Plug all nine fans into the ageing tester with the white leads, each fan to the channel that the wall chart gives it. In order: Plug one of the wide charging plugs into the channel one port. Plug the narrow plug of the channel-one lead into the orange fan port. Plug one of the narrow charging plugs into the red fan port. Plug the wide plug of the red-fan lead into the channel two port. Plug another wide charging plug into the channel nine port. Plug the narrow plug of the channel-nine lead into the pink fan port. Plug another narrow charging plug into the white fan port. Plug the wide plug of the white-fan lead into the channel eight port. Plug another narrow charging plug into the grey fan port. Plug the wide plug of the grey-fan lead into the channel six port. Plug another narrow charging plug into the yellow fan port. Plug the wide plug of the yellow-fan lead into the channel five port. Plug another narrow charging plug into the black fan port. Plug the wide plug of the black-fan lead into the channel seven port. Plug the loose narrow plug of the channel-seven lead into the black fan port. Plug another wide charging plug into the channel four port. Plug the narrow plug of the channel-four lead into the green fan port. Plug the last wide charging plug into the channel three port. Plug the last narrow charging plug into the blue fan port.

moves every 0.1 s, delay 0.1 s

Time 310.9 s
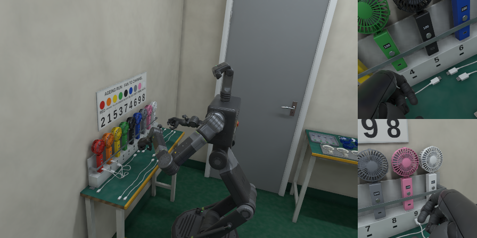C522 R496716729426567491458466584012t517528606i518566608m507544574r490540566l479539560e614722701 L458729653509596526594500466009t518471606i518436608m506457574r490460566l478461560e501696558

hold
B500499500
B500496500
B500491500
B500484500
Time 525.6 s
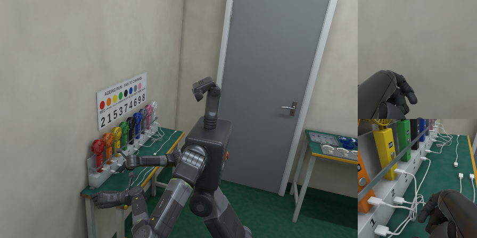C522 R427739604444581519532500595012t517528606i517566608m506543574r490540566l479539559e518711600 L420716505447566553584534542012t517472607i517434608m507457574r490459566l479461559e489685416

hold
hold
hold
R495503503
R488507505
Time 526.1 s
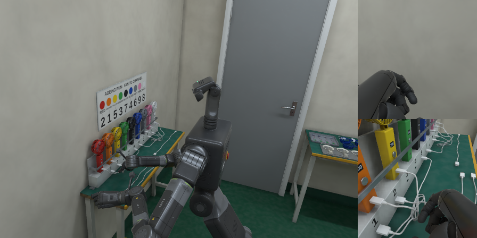C522 R427739604444580519532500595012t517528606i517566608m506543574r490540566l479539559e517711600 L420716506447566553584534542012t517472607i517434608m507457574r490459566l479461559e489685416

R480511508e485491497
R475514510e481488496
R477512509
R483509507
R490507504
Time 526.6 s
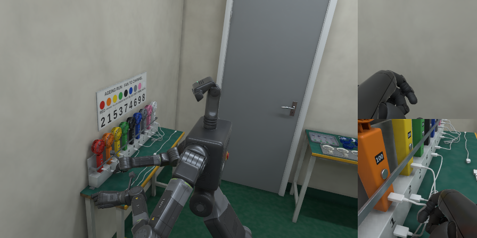C522 R416745608444580519532500595012t517528606i517566608m506543574r490540566l479539559e509706598 L420716506447566553584534542012t517472607i517434608m507457574r490459566l479461559e489685416

R493506503500501500500
R495507503500502500500
R495508503
R495508502
R495506503500501500500e492493499
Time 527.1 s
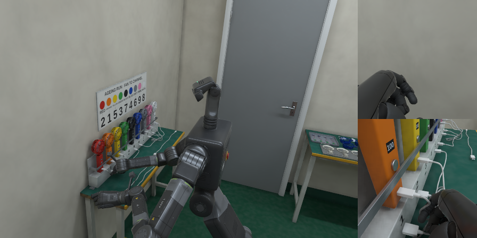C522 R412749609444580520534500594012t517528606i517566608m506543574r490540566l479539559e506704595 L420716506447566553584534542012t517472607i517434608m507457574r490459566l479461559e489685416

R497503502
hold
R501500501
Rm500501501
Ri500499500
hold
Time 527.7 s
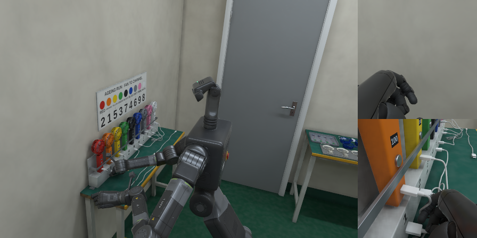C522 R411750609444580521535500594012t517528606i517566608m506543574r490540566l479539559e504703595 L420716506447566553584534542012t517472607i517434608m507457574r490459566l479461559e489685416

Rt500503500i500497500m500500501
R501500501500498502500t500505500i500495500
R500501500501496504500
R500501501501496503500i500495500
R501500501t500502500i500495500
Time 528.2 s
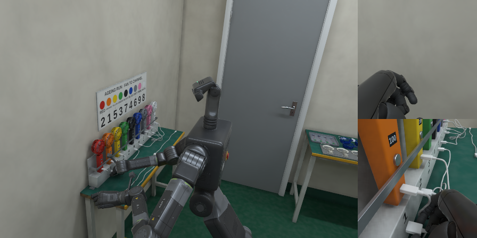C522 R411751609441579520532500595006t517532606i518562608m506543574r490540566l479539559e506704596 L420716506447566553584534542012t517472607i517434608m507457574r490459566l479461559e489685416

Rt501500499i501497499
Rt501509495i502490494m500500498r500501498l500501498
R499499500499502498500t502517490i504483489m500500497r500500497l501500497
R499498499498505497500t502519489i504482488m500500497r500500497l501501497
R499497499498505498500i504482489m500500497r500500497l501501498
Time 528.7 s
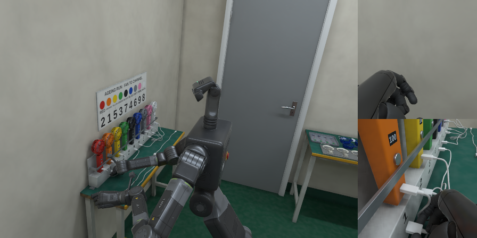C522 R411751609443580520533500595003t517533605i518559607m506543572r490540563l479539557e506704596 L420716506447566553584534542012t517472607i517434608m507457574r490459566l479461559e489685416

R498498501498503500500m500500497r500500497l500500498e492493500
R497498502498502501500t503519490m500500497r500500497l500500498e493493504
R496498502497502501500m500500497r500500497l500500498e493493503
R495497503497502501500e493493502
R494497503498502501500i504481489m500500497r500501498l500501498e493492501
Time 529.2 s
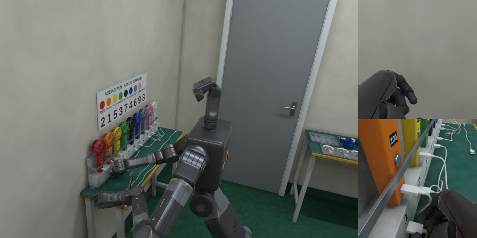C522 R411751609444581519538504592002t517534606i518559607m506543567r490540559l479540554e503701596 L420716506447566553584534542012t517472607i517434608m507457574r490459566l479461559e489685416

Re494494501
R495498503499501501500
Rm500501498r499501498l500501498
hold
hold
R497498502501498500500m500501499r500502499
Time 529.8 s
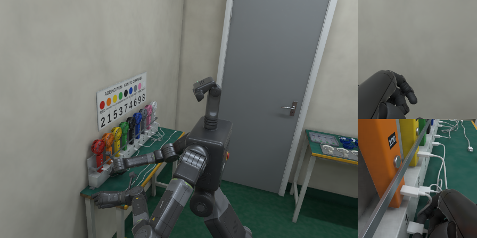C522 R411751609444581519540506592002t516534606i518559607m506544563r490542556l478542551e501700596 L421716505447566553584534542012t517472607i517434608m507457574r490459566l479461559e489685416

R500498501502496500500
R502499500503496499500
R503499500502496499500
hold
R500499500501499500500
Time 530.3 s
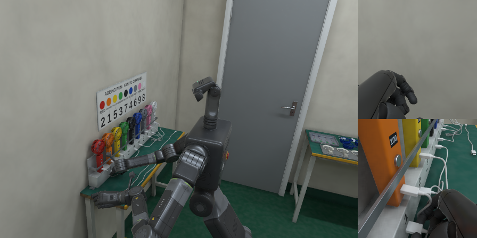C522 R411750609444580519535503594003t517534606i518558607m506545562r490543555l478542551e503701598 L420716506447566553584534542012t517472607i517434608m507457574r490459566l479461559e489685416

hold
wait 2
Rt502519489
Rt502514492i503487492m500499503r500499502l500499501
Rt501503499i501498498m500498507r500498506l501499503
Rt500495500i499507500m500499507r500499506l501498507
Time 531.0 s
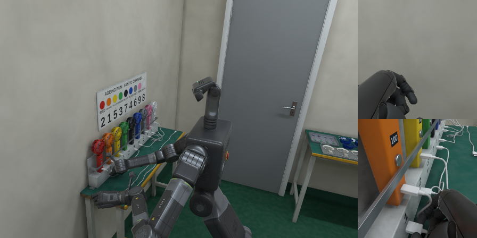C522 R411750609444580519535502594003t518534606i518558607m506545563r490543556l478542551e503701598 L420716506447566553584534542012t517472607i517434608m507457574r490459566l479461559e489685416

Rt500494501i499508500m500499506r500498508l500499505
Rt500493501i499507501m500500503r500499505
Rt500497500i500503500m500500504r500499503l500500502
Ri500500501r500500501
R502499501t500501500i500499500m500501503r500500501
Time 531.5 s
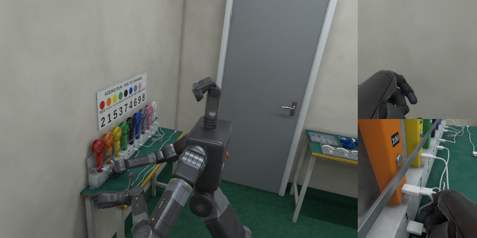C522 R411750609444580519534502594013t518527607i517567608m506543572r490540565l478540558e503701598 L420716505447566553584534542012t517472607i517434608m507457574r490459566l479461559e489685416

R507497499m500501503l500500501
R514494497500499500500
R521490494501498500500m500500501
R526487493501497499500m500500499
R526485493501492498500l501499501
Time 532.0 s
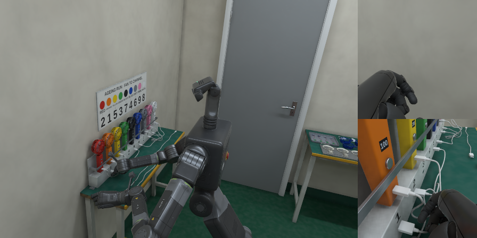C522 R416748607444580519533501594012t518528607i517566608m506544575r490540566l478540559e507704601 L420716506447566553584534542012t517472607i517434608m507457574r490459566l479461559e489685416

R525485493500486498500
R525484493500482498500e526506531
R525484492500481497500
R523485489500480497500
R521489485500480496500
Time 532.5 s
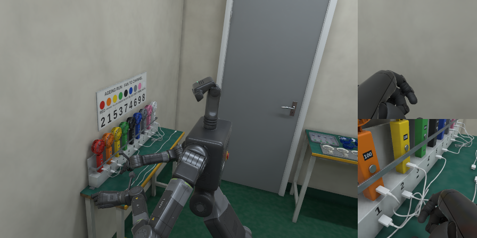C522 R428740603444582506511499599012t518528607i517566608m506544574r490540566l479539560e520708613 L420716506447566553584534542012t517472607i517434608m507457574r490459566l479461559e489685416

R516492485501480496500
R513495486502480496500
R510497486503480496500e508493517
R510498484503481495500e505492515
R509499483503481495500e504493513
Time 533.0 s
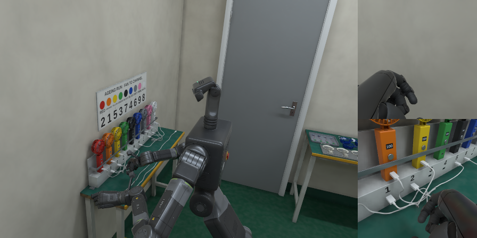C522 R437737594450586490476497597012t518528607i517566608m506544574r490540566l479539560e528707623 L420716505447566553584534542012t517472607i517434608m507457574r490459566l479461559e489685416

R509500482503480496500e504495511
R509500481503480496500e503495511
R509500481503481496500e502494510
R509500481503481495500
R508501483503481495500
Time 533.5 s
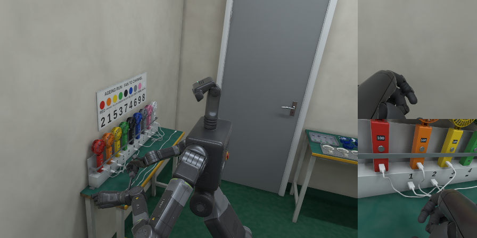C522 R442737584462591480444495583012t518528607i517566608m506544574r490540566l479539560e529704628 L420716506447566553584534542012t517472607i517434608m507457574r490459566l479461559e489685416

R507502484503480496500
R505502483502480496500
R504505480502480496500
R503508477503481496500e491494501
R500514475503482496500
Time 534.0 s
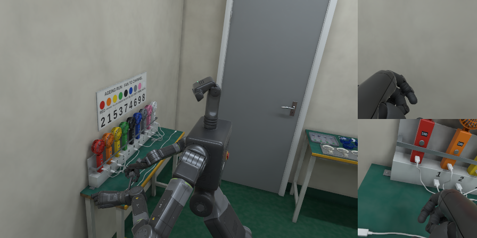C522 R445739575477594475419496559012t518528607i517566608m506544574r490540566l479539560e528701632 L420716506447566553584534542012t517472607i517434608m507457574r490459566l479461559e489685416

R496517476502483496500
R495516482501487497500
R497510490500491498500
R499504496
R500501499
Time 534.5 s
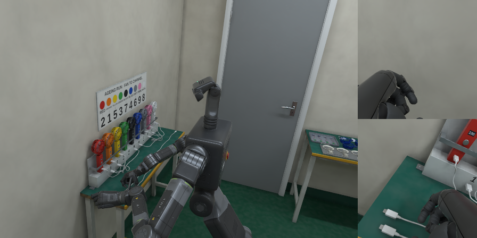C522 R444746564490596474407500536012t518528607i517566608m506544574r490540566l479539560e523700629 L420716505447566553584534542012t517472607i517434608m507457574r490459566l479461559e489685416

R500500500500500500500
hold
hold
R500501499498500501500
R499504497496500502500
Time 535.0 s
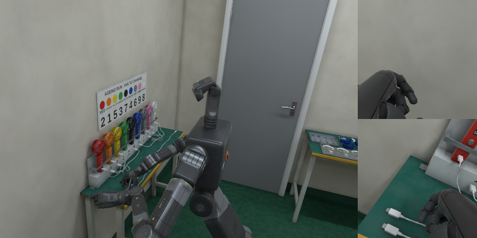C522 R444747563490596474406500535012t518528607i517566608m506544574r490540566l479539560e523700629 L420716506447566553584534542012t517472607i517434608m507457574r490459566l479461559e489685416

R498509494492500503500
R497512491488501504500
R497513491487501505500
R498512492489501505500
R499511495493500503500
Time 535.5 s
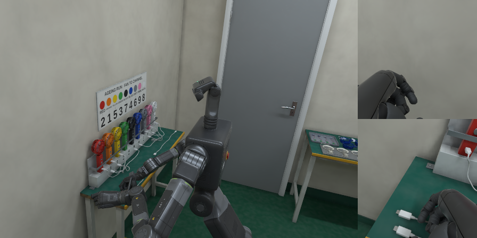C522 R442752559484590459407500536012t518528607i517566608m506544574r490540566l479539560e527704628 L420716506447566553584534542012t517472607i517434608m507457574r490459566l479461559e489685416

R499510497e502503498
R498509498e498502497
R498508496e498503495
R499507496e499503494
R499505496e499502495
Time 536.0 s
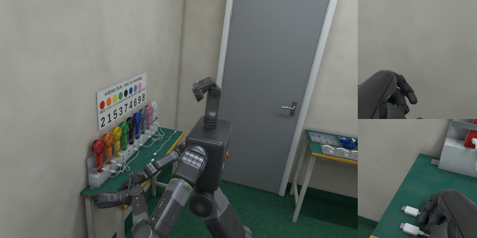C522 R441757557483588455407500536012t518528607i517566608m506544574r490540566l479539560e529706626 L420716506447566553584534542012t517472607i517434608m507457574r490459566l479461559e489685416

hold
hold
hold
Rt500502500i500498500
Rt500504500i501496500
hold
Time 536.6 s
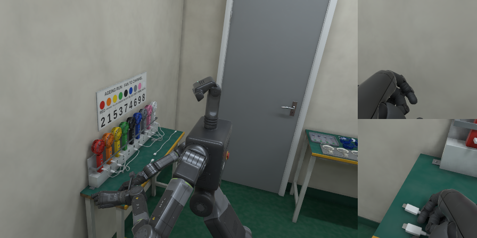C522 R441757556482587455407500536011t518529606i517565607m506544574r490540566l479539560e528706625 L420716506447566553584534542012t517472607i517434608m507457574r490459566l479461559e489685416

Ri500496501
Rt499502501i500496501
Rt499502501i500495501
Rt499502500i500495500
Rt500503500i501495500
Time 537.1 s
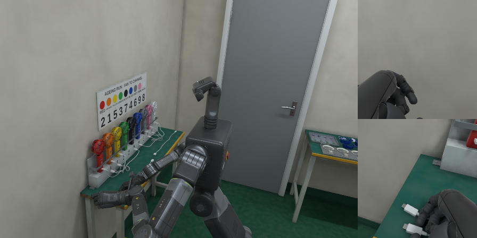C522 R441757556482587455407499536004t518533606i518560608m506544574r490540566l479539560e528706624 L420716506447566553584534542012t517472607i517434608m507457574r490459566l479461559e489685416

Rt500503500i501494500
Rt500500499i500498499
Rt500504498i501495497m500500498r500500498l500501498
Rt500507497i501492496m500500497r500500497l501500497
Rt500507497m500500497l501500497
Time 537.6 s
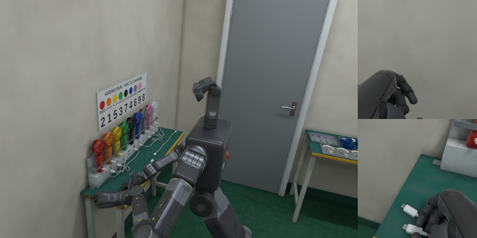C522 R441757556482587455407499536002t518534606i519558608m506544573r490540565l479539559e528706624 L420716506447566553584534542012t517472607i517434608m507457574r490459566l479461559e489685416

Rm500500497r500500497l501500497
R502502501m500500497r500500497
R502498501m500500497r500500497l500500498
R502492501t501507497m500500497r500500497l500500498
R501486502
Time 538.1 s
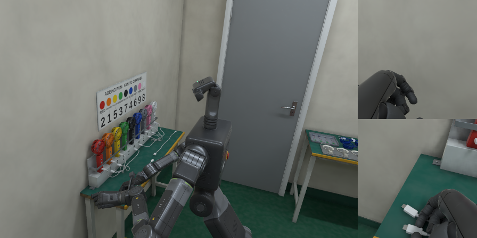C522 R441757556483588455407500536001t517534606i518557609m507544568r490540561l479539555e528706624 L420716506447566553584534542012t517472607i517434608m507457574r490459566l479461559e489685416

R501480503499502500500t500505498i501494497m500500497r500501497l500501498
R502474506499506500500t500504499i501496498m500500497
R504467509500511500500l500501499e500498503
R505459513501516500500m500501500r499502500l500501500e499498502
R506455516500518500500t501504498i501495497m500500501e498499501
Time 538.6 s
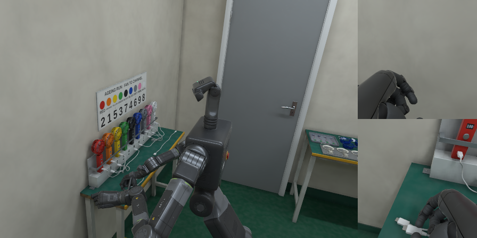C522 R442744558478587457411500545002t517534607i519557609m507544564r491541558l479540552e528705626 L420716506447566553584534542012t517472607i517434608m507457574r490459566l479461559e489685416

R509459524500519500500t501505497i501494497m500501500r499501500e501498504
R512468533501518500500t501506497m500500499r500501499l500501499
R514481543501516500500t500507497i501493496m500500498r500501498
R517492549500514500500
R518498553500513500500t501508496i502492495e530489527
